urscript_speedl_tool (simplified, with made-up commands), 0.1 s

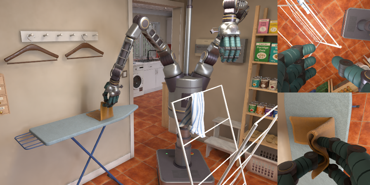R -290 603 1894, -32 90 31, 65 44 -62, 1, tips 0 -12 231, 37 -5 230, 0 17 237, -37 -4 230. L 591 150 1478, 0 100 -5, -9 5 100, 42, tips 0 37 232, 37 -34 234, 0 -34 235, -37 -34 235. Camera 1646, 0 25 97, 100 1 0

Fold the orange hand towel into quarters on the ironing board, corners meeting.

right: speedl(in_tool([0.006, -0.069, 0.007, -0.28, 0.00, 0.00]), a=5)
right: rq_move(255)
right: set_thumb([0.000, 0.000, 0.000])
right: set_index([0.000, 0.000, 0.000])
right: set_middle([0.000, 0.000, 0.000])
right: set_ring([0.000, 0.000, 0.000])
left: speedl(in_tool([-0.002, -0.003, 0.001, 0.00, 0.00, 0.00]), a=5)
left: rq_move(201)
left: set_thumb([0.000, 0.000, 0.000])
left: set_index([0.000, 0.000, 0.000])
left: set_middle([0.000, 0.000, 0.000])
left: set_ring([0.000, 0.000, 0.000])
